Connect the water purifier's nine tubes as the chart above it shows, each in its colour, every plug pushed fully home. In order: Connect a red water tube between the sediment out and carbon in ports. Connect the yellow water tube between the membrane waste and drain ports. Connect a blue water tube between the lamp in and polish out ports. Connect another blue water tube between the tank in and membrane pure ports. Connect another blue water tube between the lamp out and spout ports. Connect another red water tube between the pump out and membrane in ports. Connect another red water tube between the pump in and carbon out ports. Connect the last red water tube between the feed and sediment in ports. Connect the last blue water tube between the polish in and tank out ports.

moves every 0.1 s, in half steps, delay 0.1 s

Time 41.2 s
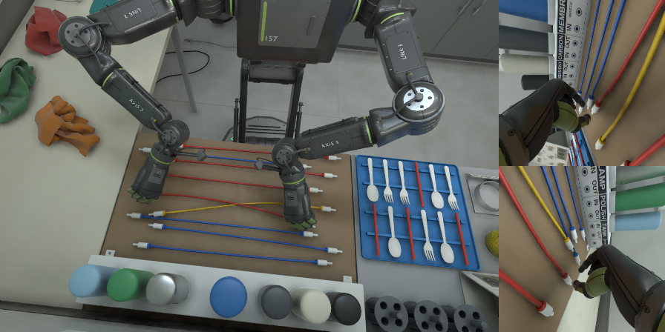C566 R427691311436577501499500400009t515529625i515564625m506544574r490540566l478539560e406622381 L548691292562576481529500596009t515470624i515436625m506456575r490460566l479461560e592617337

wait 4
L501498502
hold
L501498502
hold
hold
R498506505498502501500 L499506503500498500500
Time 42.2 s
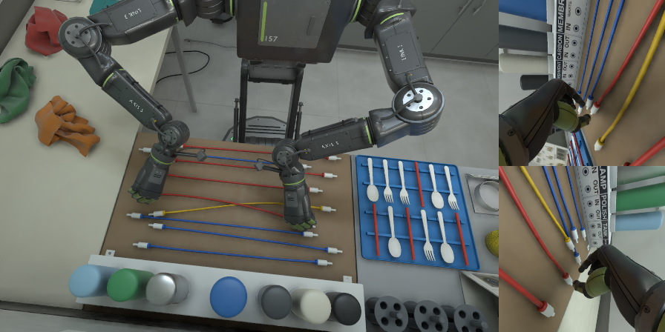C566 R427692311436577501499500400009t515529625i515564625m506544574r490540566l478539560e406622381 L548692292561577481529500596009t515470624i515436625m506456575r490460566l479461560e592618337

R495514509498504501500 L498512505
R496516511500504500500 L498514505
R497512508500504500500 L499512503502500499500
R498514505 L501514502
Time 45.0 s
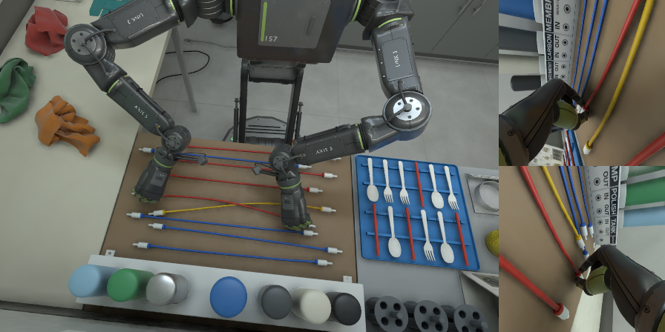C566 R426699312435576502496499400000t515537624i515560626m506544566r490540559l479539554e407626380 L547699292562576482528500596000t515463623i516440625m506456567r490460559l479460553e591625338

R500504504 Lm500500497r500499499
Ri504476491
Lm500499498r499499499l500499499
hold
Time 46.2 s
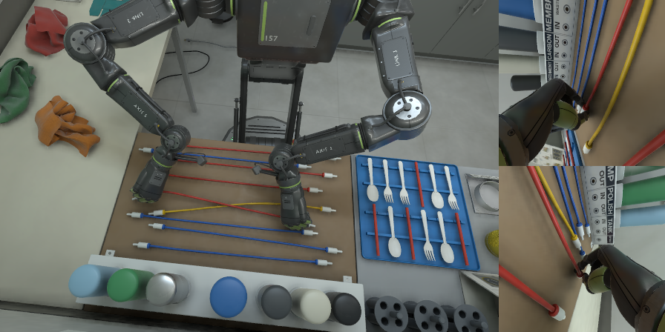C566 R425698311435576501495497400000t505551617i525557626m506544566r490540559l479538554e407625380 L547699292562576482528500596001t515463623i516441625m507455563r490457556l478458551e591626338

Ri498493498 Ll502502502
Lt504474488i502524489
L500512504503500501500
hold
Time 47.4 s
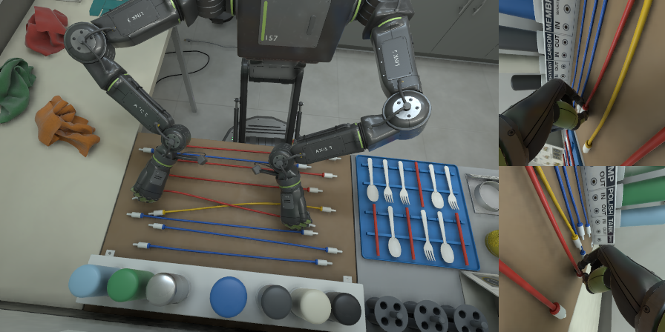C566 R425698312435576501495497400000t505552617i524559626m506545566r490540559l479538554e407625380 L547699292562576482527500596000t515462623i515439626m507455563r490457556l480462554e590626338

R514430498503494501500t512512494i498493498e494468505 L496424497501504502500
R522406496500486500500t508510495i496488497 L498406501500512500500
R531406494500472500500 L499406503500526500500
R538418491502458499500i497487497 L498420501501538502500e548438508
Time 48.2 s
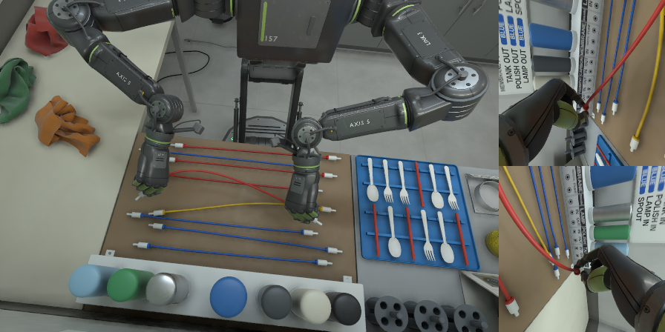C566 R437670307440577478535500406000t510554617i528564628m506545566r490540559l479538554e402615389 L545669290551577462560499580000t515462623i515439626m507455563r490457556l480462554e606605340

R588448476502450499500e511474477 L497448493501544502500
R601454475500452500500 L494452492501544502500
R610462475500454500500 L495462494501542502500e532474520
R612470474502456499500 L494470492501538502500
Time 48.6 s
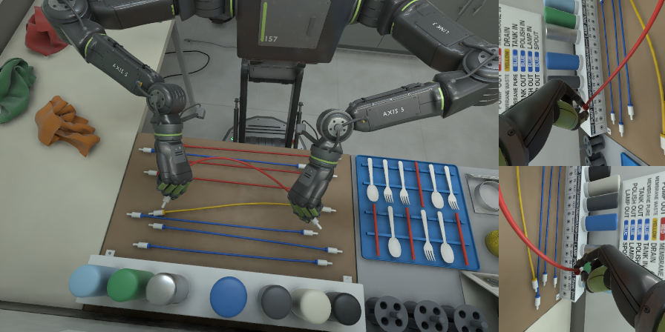C566 R456658301452577458567501426000t510554617i528564628m506545566r490540559l479538554e404610385 L543658288536577448583499556000t515462623i515439626m507455563r490457556l480462554e617599345

R612476474502456499500 L491476491501538502500
R612482474499456498500 L491482491503540501500
R610490471499454498500e549484439 L492490488503542501500
R603498469502452499500e551482443 L493496486501542502500
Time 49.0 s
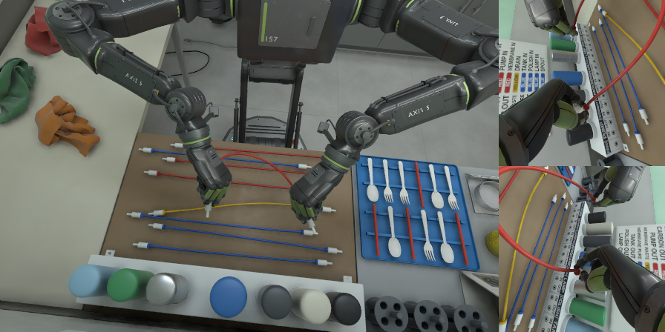C566 R478654295467578446586501448000t510554616i528564628m506545566r490540559l479538554e412606372 L541653285521578441595499532000t515462623i515439626m507455563r490457556l480462554e622595349

R586510466502454499500e546490452 L494510478499540503500
R569524463501458497500 L495520471499536503500
R548544456499470498500 L493540461498528501500e495574480
R525572444499484498500 L490570450498516501500e480598472
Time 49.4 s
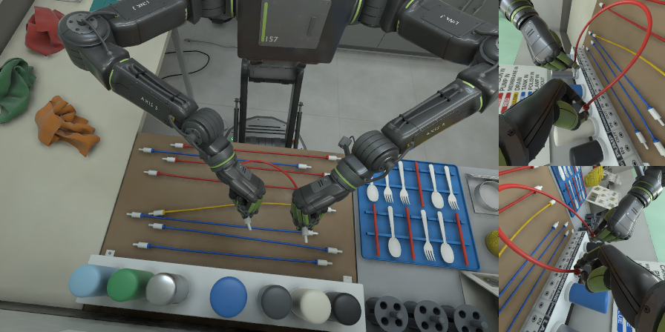C566 R502655286490578439599501485000t510554616i528564628m506545566r490540559l479538554e423604361 L538655280500579438600500499000t515462623i515439626m507455563r490457556l480462554e622595349

R509588445 L494590450e468590473
R499586456 L494584459e466570480
R497570475 L495566476
R497548488498500501500 L497546488
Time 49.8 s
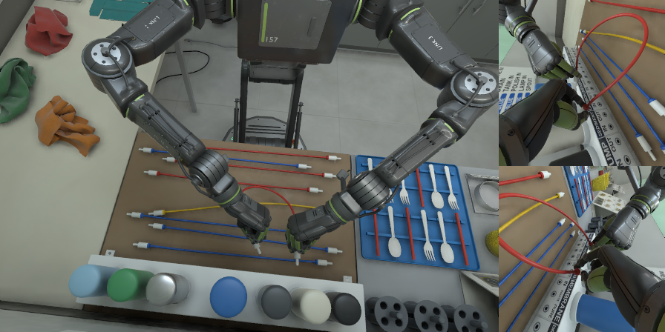C566 R506673274495578438600500492000t510554616i528564628m506545566r490540559l479538554e431613353 L537672269495579439600500492000t515462623i515439626m507455563r490457556l480462554e616613343

R498526496 L500524496
L501510502
L501500502
hold
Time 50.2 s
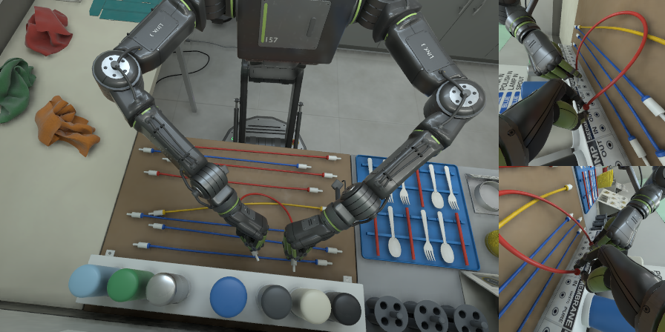C566 R505680271495578438600500492000t510554616i528564628m506545566r490540559l479538554e433618352 L536679266495578438600500492000t515462623i515439626m507455563r490457556l480462554e614619343

hold
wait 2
R500500504 L498498505
hold
R500498504
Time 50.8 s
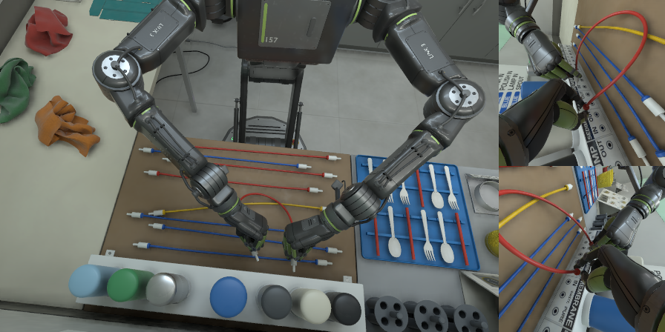C566 R505680271495578438600500492000t510554616i528564628m506545566r490540559l479538554e433618352 L536680266495578438600500492000t515462623i515439626m507455563r490457556l480462554e614619343

hold
hold
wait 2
L499524503504502500500
L501548502511502499500
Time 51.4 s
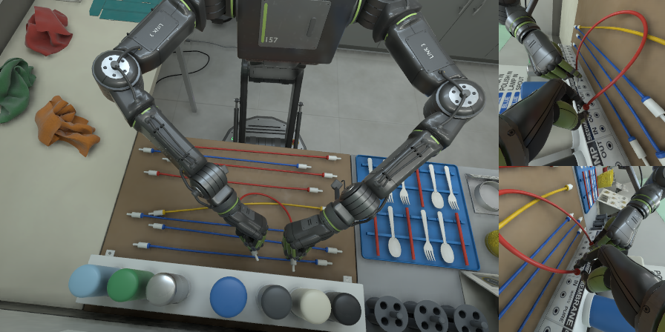C566 R505680272495578438600500492000t510554616i528564628m506545566r490540559l479538554e433618352 L536680266495578438600500492000t515462623i515439626m507455563r490457556l480462554e614619343

L501554502513502499500
L502542499509502500500
L499528498
L501512493
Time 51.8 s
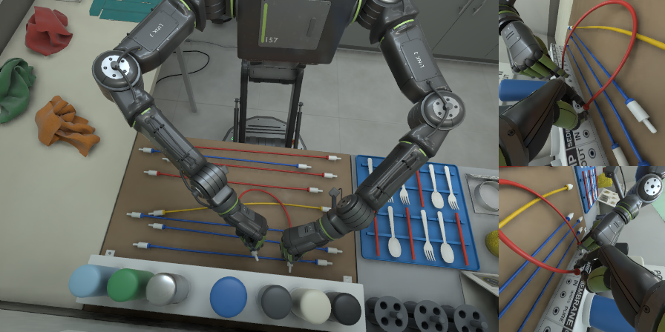C566 R505680271494578438600500492000t510554616i528564628m506545566r490540559l479538554e433618352 L536691266494583445600500490000t515462623i516439626m507455563r490457556l480462554e610628342

L500502491e482502495
L498498492e482500495
L498496492
L499498494
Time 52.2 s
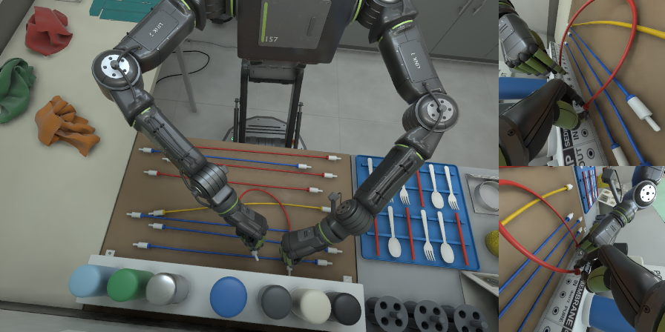C566 R505680272495578438600500492000t510554616i528564628m506545566r490540559l479538554e433618352 L536693264494583445600500490000t515462623i516439626m507455563r490457556l480462554e608630342

L500498496
L501496497
hold
hold
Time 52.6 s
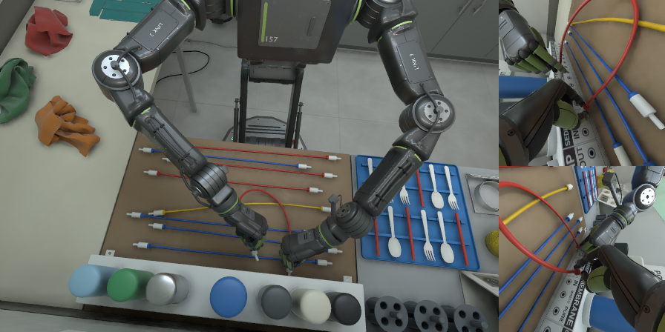C566 R505680272495578438600500492000t510554616i528564628m506545566r490540559l479538554e433618352 L536693263494583445600500490000t515462623i516439626m507455563r490457556l480462554e606631342

L500498500
hold
hold
hold
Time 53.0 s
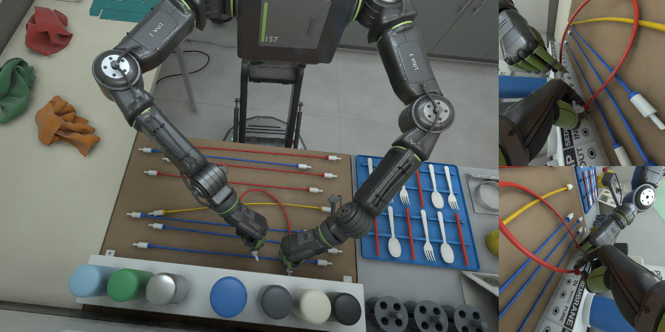C566 R505680272495578438600500492000t510554616i528564628m506545566r490540559l479538554e433618352 L536693263494583445600500490000t516462623i516439626m507455563r490457556l480462554e606631342

L505498496494508501500
L507498488489516501500
L508498483491516500500
L505496482494512501500
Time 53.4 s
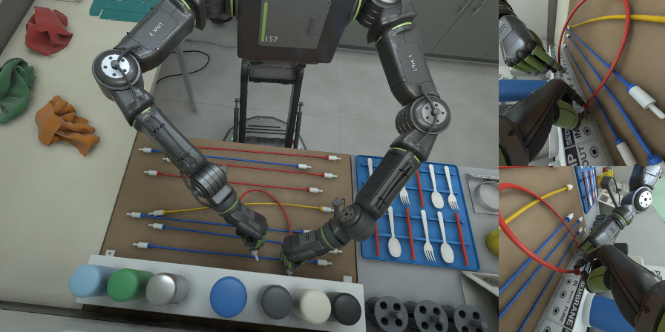C566 R505680272495578438600500492000t510554616i528564628m506545566r490540559l479538554e433618352 L536693261490581442598500483000t516462623i516439626m507455563r490457556l480462554e606633342

L504494480496512500500
L505494478497512499500
L504494476498506501500
R500500500 L502496477
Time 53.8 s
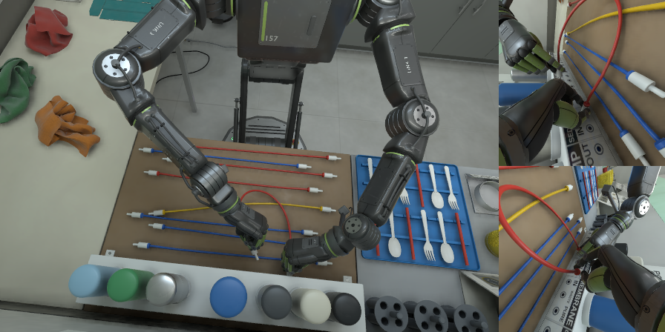C566 R505680272494578438600500492000t510554616i528564628m506545566r490540559l479538554e433618352 L536693259484580443596500473000t521460622i516437626m507455563r490457556l480462554e601636342

L502496481
hold
hold
hold
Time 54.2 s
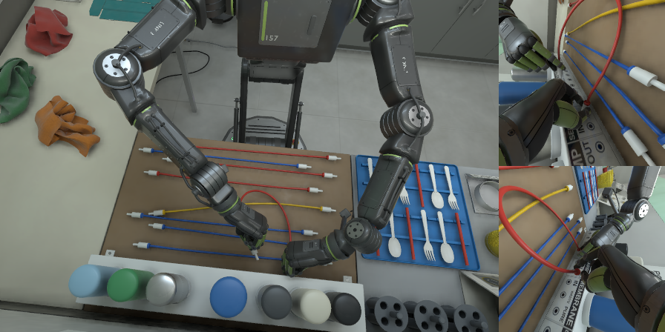C566 R505680272494578438600500492000t510554616i528564628m506545566r490540559l479538554e434618352 L536693258483581443596500472000t523459622i516437626m507455563r490457556l480462554e598636341

L501496497498498501500t498489496i502514496l500500501
L501498506500500500500t499500500i500501500l500500501
L501498506t500502500i500498500l501500500
L500494504t500503500i500497500l501500500
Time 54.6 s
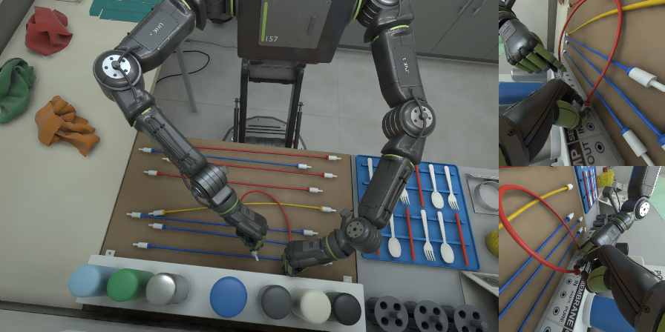C566 R505681271494578438600500492000t510554616i528564628m506545566r490540559l479538554e434618352 L536693258483581443596500472000t523460622i516436626m507455563r490457556l479462554e599636341

L501480506
L502460510
R503496505 L508440518500496500500t499502500m500501502r500501501l500500501e538460500
R508498503500502500500 L518430525500492500500t496505501i500501499m500501505r500500503l500500502
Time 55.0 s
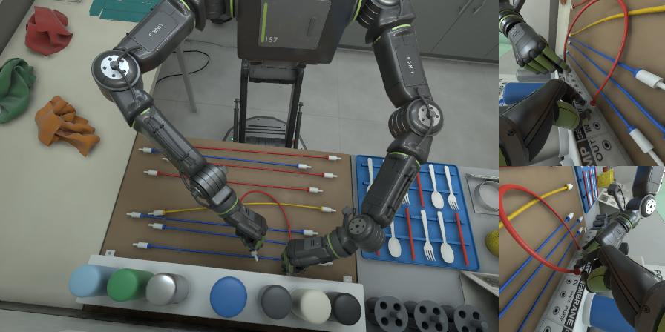C566 R505680271495578438600500491000t510554616i528564628m506545566r490540559l479538554e433618352 L536687259484581443596500473004t523462622i516433626m506455563r490457556l480462554e602634341

R531498501498510501500e523506487 L532432527497488499500t494506502i499502499m500502507r500501504l500499504
R555496499496518502500e535518481 L542442529496482500500t494505502m500500505r500501503
R567494497494524501500e543534480 L546452527496482502500t496504501m500500502r500503504l500499503
R565494496494526501500 L544460523498484501500i500501500m500500502r500502504
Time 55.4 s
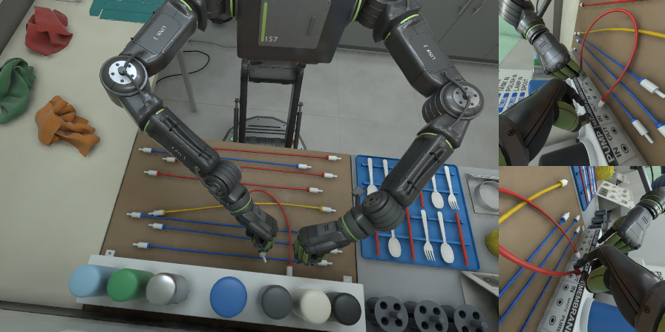C566 R510680271490577437599501485000t510554616i528564628m506545566r490540559l479538554e437619350 L542675264490579440598499482008t517468624i515435626m507457569r490458560l479461558e616623344

R553492495493522499500 L534466517498488501500m500500502
R539494497495514498500 L524476513498492501500r500500502
R522496501497506499500 L513486509m500500502r500500502
R507498501498502501500 Lm500500502r500500502
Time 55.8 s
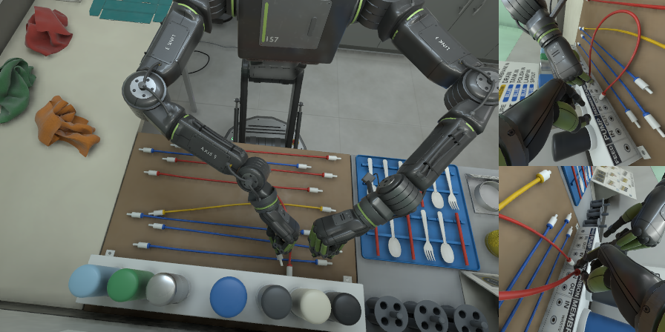C566 R522679270480575437595500469000t509555616i528564628m506545566r490540559l479538554e446626347 L551667267495578438600500492010t516470624i515435626m507457571r490460564l479461559e626616348

Lm500500502
Lm499500502
hold
hold
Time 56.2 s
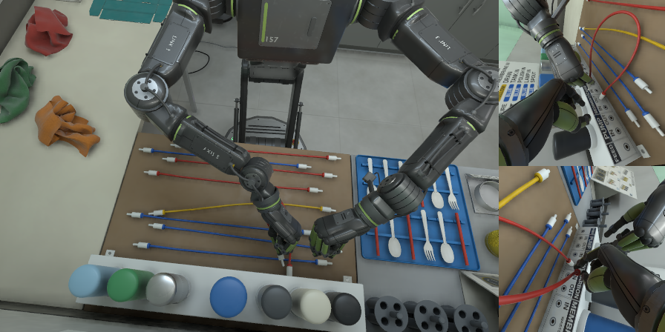C566 R523680270479575437595500468000t509555616i528564628m506545566r490540559l479538554e447627346 L551667267495578438600500492009t516470624i515435626m507457573r490460566l479461559e627616349

hold
hold
hold
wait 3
R498522501500502500500
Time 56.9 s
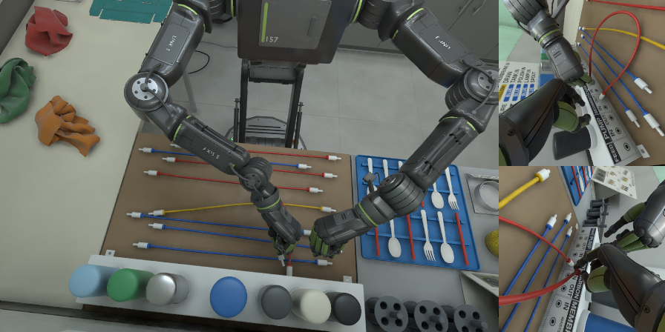C566 R523680270479575437595500468000t509555616i528564628m506545566r490540559l479538554e447627346 L551667267495578438600500492009t516470624i515435626m506457574r490460566l479461559e626616349

R498546501
R498554501500502500500
R499542498499502498500
R500528496499502498500
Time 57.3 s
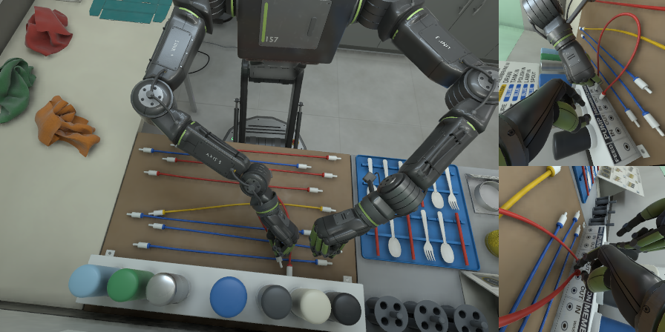C566 R522689269478575437594500467000t509555616i528564628m506545566r490540559l479538554e449632347 L551667267495578438600500492009t516470624i515435626m506457574r490460566l479461559e626616349

R498512492
R498502492
R498498492
R498498492
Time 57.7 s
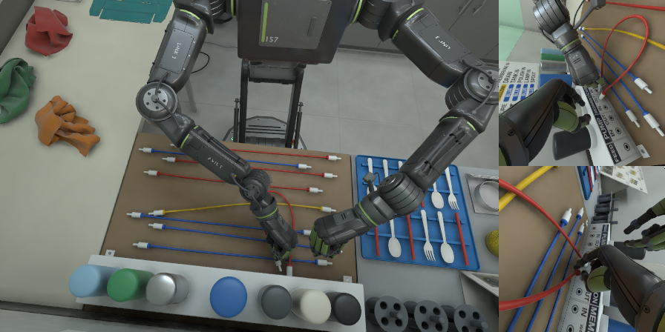C566 R522692267478575437594499466000t509555616i528564628m506545566r490540559l479538554e451635347 L551667267495578438600500492009t516470624i515435626m506457574r490460566l479461559e626616349

R497498493
R497498495
R499496498
hold
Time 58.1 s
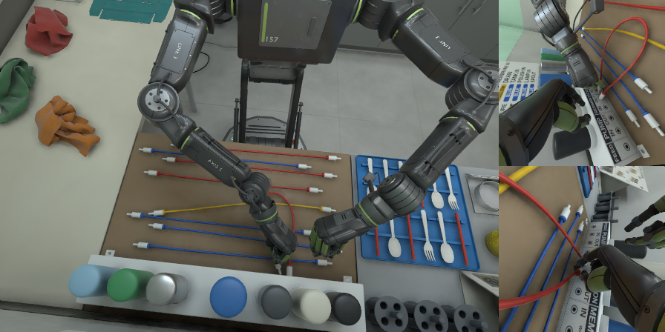C566 R522692265478575437594499466000t509555616i528564628m506545566r490540559l479538554e452634347 L551667267495578438600500492009t516470624i515435626m506457574r490460566l479461559e626616349

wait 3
R498498501
R496498502
hold
hold
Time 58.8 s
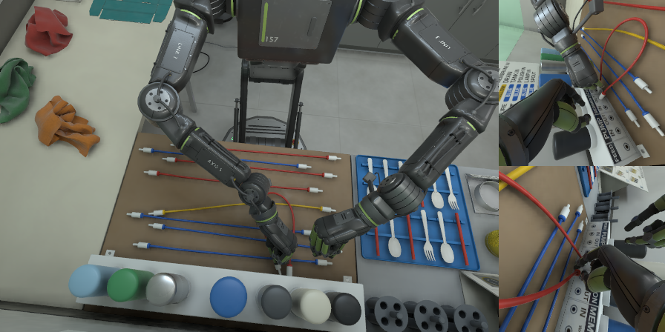C566 R522692265478575437594499466000t509555616i528564628m506545566r490540559l479538554e452634347 L551667267495578438600500492009t516470624i515435626m506457574r490460566l479461559e626616349

hold
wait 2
R500498504 L523500502
R500498509500502500500 L547504502
R501498511498510501500 L556506502
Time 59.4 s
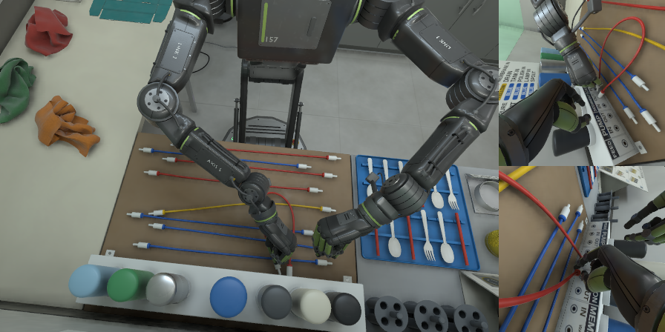C566 R521692265478575437594499466000t509555616i528564628m506545566r490540559l479538554e452634347 L555668267495578438600500492009t516470624i515435626m506457574r490460566l479461559e628616349

R502500508494518501500 L554506501
R503500507493522499500 L554506501
R500500504493524499500e520518500 L554506501e519508517
R500498504493524499500 L552508502
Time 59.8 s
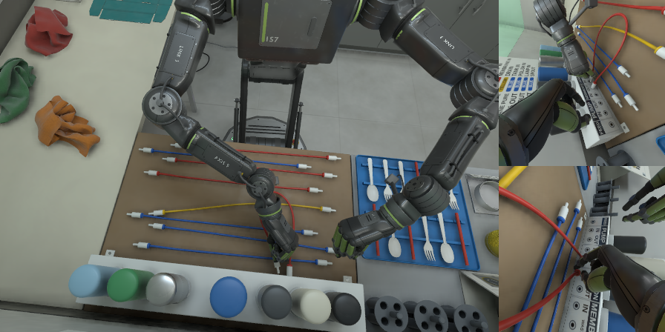C566 R521692266469573438589498454000t509555616i528564628m506545566r490540559l479538554e453639348 L567670267495578438600500492009t516470624i515435626m506457574r490460566l479461559e634620354

R501498506494522501500 L549506501
R498500505496514500500 L529502502
hold
hold
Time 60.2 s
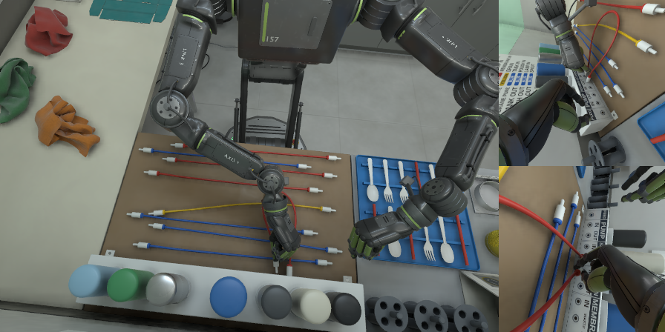C566 R521693267462570440582496443000t509555616i528564628m506545566r490540559l479538554e456642348 L576671267494578438600500491009t516470624i515435626m506457574r490460566l479461559e638621358

hold
hold
hold
hold
hold
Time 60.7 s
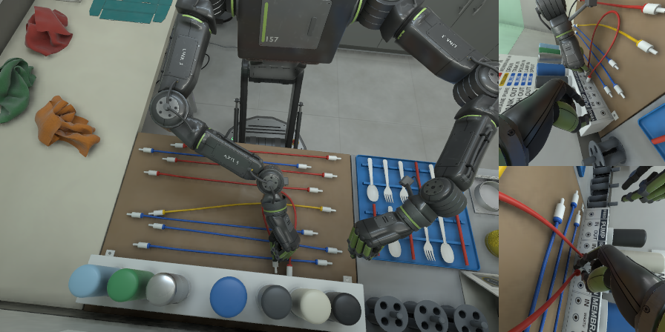C566 R521693267462570440582496443000t509555616i528564628m506545566r490540559l479538554e456642348 L576671267495578438600500491009t516470624i515435626m506457574r490460566l479461559e638621358

R499496503
hold
hold
R499500498500504500500
R500500496500506500500 L499498503
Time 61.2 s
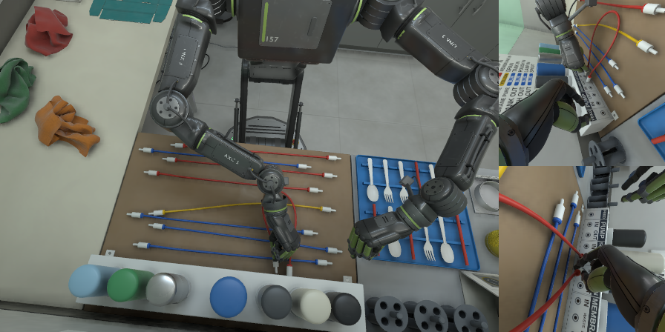C566 R521693267462570440582496443000t509555616i528564628m506545566r490540559l479538554e456642348 L576671267495578438600500492009t516470624i515435626m506457574r490460566l479461559e638621358

R500498496500506500500
R500498496500506500500
R502498495500508500500
R500498496500508500500
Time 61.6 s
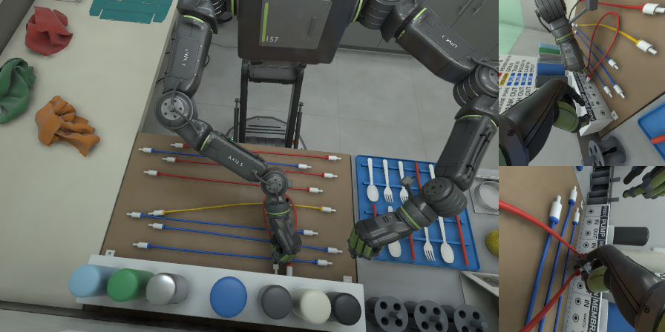C566 R522693265458570443579496438000t509555616i528564628m506545566r490540559l479538554e459642347 L576671267495578438600500492009t516470624i515435626m506457574r490460566l479461559e638621358

hold
hold
hold
hold
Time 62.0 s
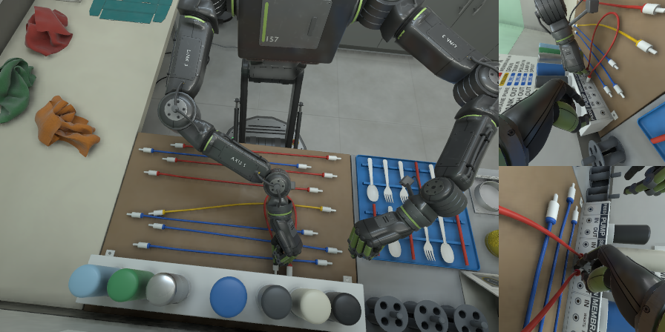C566 R522693265457570444577496436000t509555616i528564628m506545566r490540559l479538554e461642347 L576671267495578438600500492009t516470624i515435626m506457574r490460566l479461559e638621358

hold
hold
R496498497
R497498493
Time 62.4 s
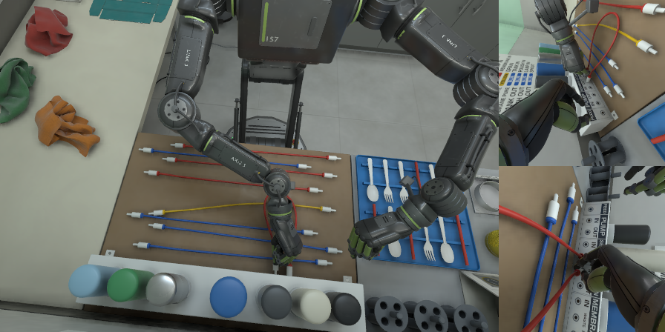C566 R522693265457570444577496436000t509555616i528563628m506545566r490540559l479538554e461643347 L576671267495578438600500492009t516470624i515435626m506457574r490460566l479461559e638621358

R496496491
R494496487
hold
hold
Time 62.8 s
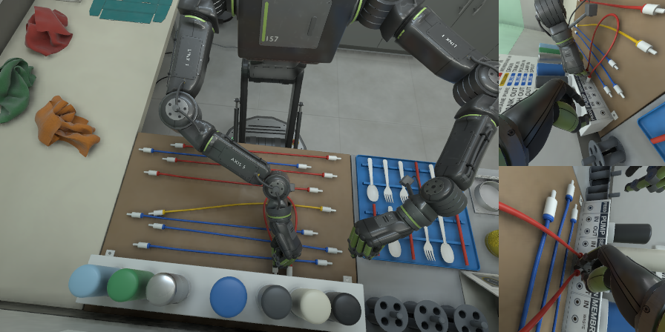C566 R522693263457571444577496436000t509554616i528563627m506545566r490540559l479538554e462642347 L576671268495578438600500492009t516470624i515435626m506457574r490460566l479461559e638621358

hold
hold
R495496494
R495494489
R491494486
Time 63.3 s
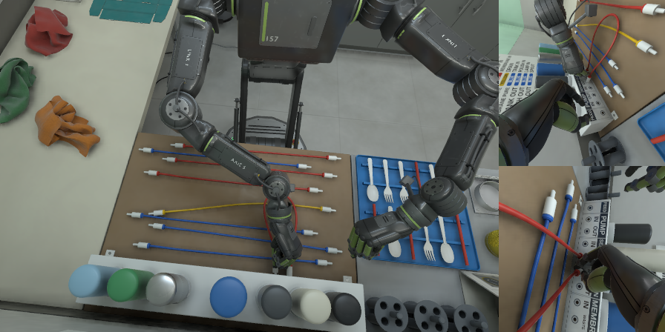C566 R522693263457571444577496436000t509554616i528563627m506545566r490540559l479538554e462642347 L576671268495578438600500492009t516470624i515435626m506457574r490460566l479461559e638621358

R490496487
R488496488
R485496487
hold
